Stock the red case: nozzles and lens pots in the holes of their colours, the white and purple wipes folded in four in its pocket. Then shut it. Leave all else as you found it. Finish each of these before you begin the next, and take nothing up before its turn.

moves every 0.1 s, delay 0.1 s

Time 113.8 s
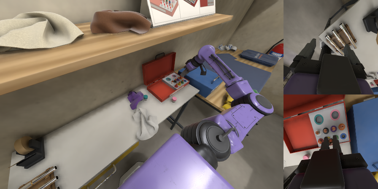C549 R579611401477593530582501558016e608579303 L382610221500600500520500598094e395585143 E462548

R527528515
R513532508
R505527503
R501516501
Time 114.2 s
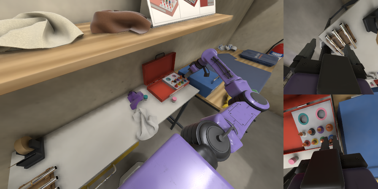C549 R588620406478593530581501558016e606579306 L382610221500600500520500598094e395585143 E462548

hold
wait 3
R499500500
R498501500
R497502500
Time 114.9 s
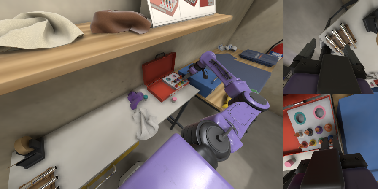C549 R589623406478593531582500558016e606579306 L382610221500600500520500598094e395585143 E462548

R498503500
hold
R500502500
R500503499
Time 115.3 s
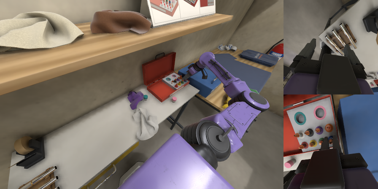C549 R588624407478593531582500558016e606579306 L382610221500600500520500598094e395585143 E462548

R500504499
R500505499
R500505500
R500506500
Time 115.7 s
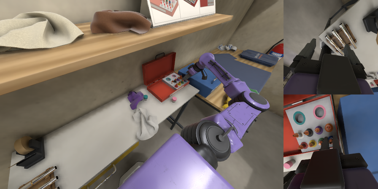C549 R588625406478593531582500558016e606579306 L382610221500600500520500598094e395585143 E462548

R499506500
R500506500
R500505500
R500504499
